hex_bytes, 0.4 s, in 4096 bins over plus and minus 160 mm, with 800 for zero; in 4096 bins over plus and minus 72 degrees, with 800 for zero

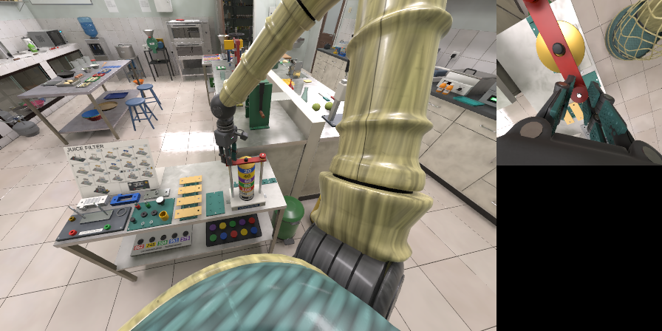R -84 476 538, 0 100 -1, -50 -1 -86, 25. Base. Head -41 44. Camera 802, 0 69 72, 100 0 0

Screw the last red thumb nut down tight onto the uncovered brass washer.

806806805803801D16FFF800800800800800
